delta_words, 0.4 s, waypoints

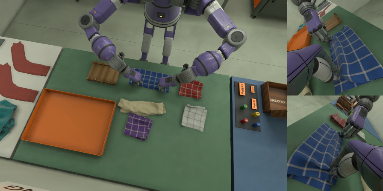R -33 941 485, 0 100 0, 96 0 -29, 0, tips 15 38 126, 21 53 126, 4 52 126, -13 47 122. L 148 941 447, 0 100 0, 100 0 -8, 0, tips 14 -38 125, 22 -49 125, 4 -50 126, -12 -47 122. Base. Camera 971, 2 93 38, 100 -2 0

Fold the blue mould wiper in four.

R down 6 near 1 tipaway 0t501514496i500492498m500497498r500500500 L down 5 near 2 tipaway 0 open 1t502487496i499507498m500504498r500500500 B500500500
